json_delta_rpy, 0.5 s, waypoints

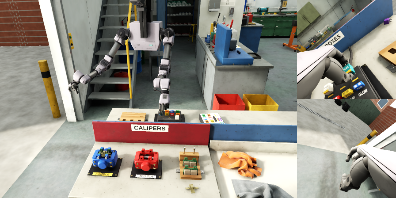R 432 -625 67, 0 0 -100, -40 -92 0, 24, tips 15 20 109, 23 74 110, 5 43 74, -11 40 66, -27 37 60. L 685 255 91, 13 -2 -99, -99 -9 -12, 22, tips 16 -28 124, 22 -66 125, 5 -65 126, -12 -43 55, -28 -40 51. Base. Camera 2028 472 884, -87 -20 -45, -21 98 -3

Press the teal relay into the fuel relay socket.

{"right": {"position": {"x": 0.2, "y": 0.4, "z": 0.0}, "rotation": {"roll": 0.6, "pitch": -0.1, "yaw": 0.8}, "thumb": {"thumb_x": 0.0, "thumb_y": -0.5, "thumb_z": 0.0}, "index": {"index_x": 0.2, "index_y": 0.0, "index_z": 0.0}, "middle": {"middle_x": 0.0, "middle_y": -0.1, "middle_z": 0.2}, "ring": {"ring_x": -0.2, "ring_y": -0.2, "ring_z": -0.9}, "little": {"little_x": -0.3, "little_y": 0.0, "little_z": -0.9}}, "left": {"position": {"x": 3.3, "y": 2.3, "z": -14.0}, "rotation": {"roll": -0.2, "pitch": 0.0, "yaw": -0.1}, "grip": 0.08, "thumb": {"thumb_x": 3.4, "thumb_y": -28.3, "thumb_z": -10.2}, "index": {"index_x": -1.0, "index_y": 14.4, "index_z": -4.5}, "middle": {"middle_x": 0.0, "middle_y": 14.2, "middle_z": -6.2}, "ring": {"ring_x": 0.1, "ring_y": 0.4, "ring_z": 0.3}, "little": {"little_x": 0.2, "little_y": -0.2, "little_z": 0.0}}, "base": {"forward": 0.0, "left": 0.3, "turn_left": 0.0}}
